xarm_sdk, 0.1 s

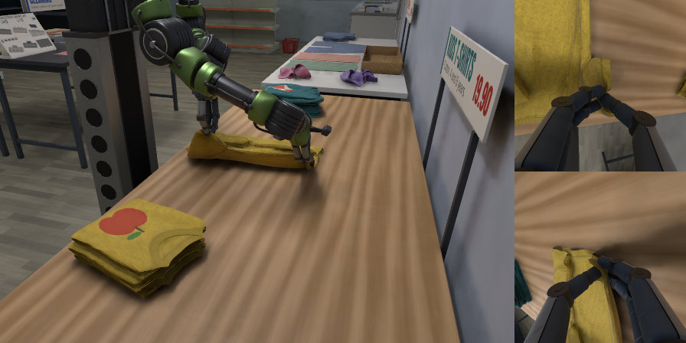R 578 -108 57, 14 48 -86, 4 -88 -48, 0, tips 0 -3 144, 12 4 147, -12 5 148. L 293 -147 115, 11 -24 -96, -2 -97 24, 0, tips 0 7 145, 12 -3 147, -12 -4 146. Base. Camera 735 -1096 504, -26 85 -45, 95 30 0
right.set_servo_cartesian([577.6, -107.9, 56.8, -150.8, -8.2, -2.1])
right.set_gripper_position(0)
right.move_thumb(0.0, -3.0, 144.1)
right.move_index(11.5, 4.4, 146.8)
right.move_middle(-11.5, 5.4, 148.3)
left.set_servo_cartesian([293.0, -146.9, 115.2, 165.9, -6.4, 0.2])
left.set_gripper_position(0)
left.move_thumb(0.0, 7.4, 145.2)
left.move_index(11.5, -3.2, 147.3)
left.move_middle(-11.5, -3.8, 145.8)
base.move(0.0, 0.0, 0.0)

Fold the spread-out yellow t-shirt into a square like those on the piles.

right.set_servo_cartesian([577.4, -105.9, 57.3, -152.1, -8.3, -2.2])
right.move_thumb(0.0, 27.4, 122.2)
right.move_index(11.5, -22.6, 130.1)
right.move_middle(-11.5, -25.8, 129.7)
left.set_servo_cartesian([293.1, -141.0, 116.9, 165.1, -6.4, 0.0])
left.move_thumb(0.0, -25.9, 123.0)
left.move_index(11.5, 24.7, 130.4)
left.move_middle(-11.5, 21.0, 131.3)
base.move(-0.2, 0.0, 0.0)
